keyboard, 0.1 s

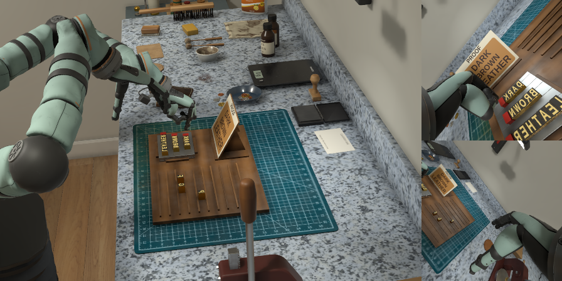R -181 626 1247, 0 100 0, 96 0 27, 81, tips 13 -10 103, 18 89 104, 3 90 105. L -127 887 1663, 0 100 0, -100 0 -10, 0, tips 20 -38 69, 14 -43 105, 5 -37 63. Base. Camera 952, -3 49 87, 100 6 0

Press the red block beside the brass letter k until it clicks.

L> a3 f1 k1 l3
